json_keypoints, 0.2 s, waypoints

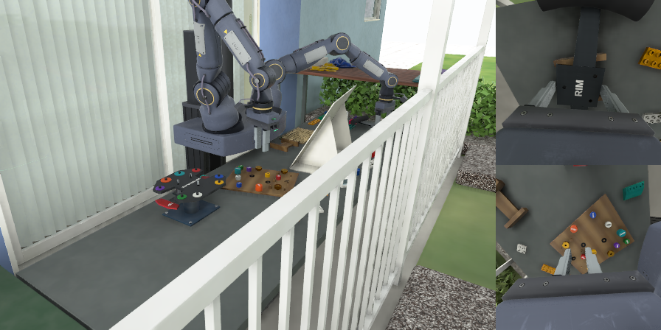R 321 -261 159, 0 0 -100, -96 28 0, 27. L 455 630 35, 0 0 -100, -21 -98 0, 88. Base. Camera 977 -1259 597, -53 75 -39, 81 58 0
{"right": {"points": [321.2, -260.8, 279.1, 343.4, -267.2, 159.0, 298.5, -254.1, 159.1]}, "left": {"points": [454.3, 629.8, 154.7, 443.3, 576.8, 34.8, 466.0, 682.5, 34.7]}, "base": [0.0, 0.0, 0.000]}

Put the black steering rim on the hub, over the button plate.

{"left": {"points": [454.3, 630.2, 154.6, 444.6, 583.3, 34.8, 464.5, 676.3, 34.5]}, "base": [0.0, 0.2, 0.001]}
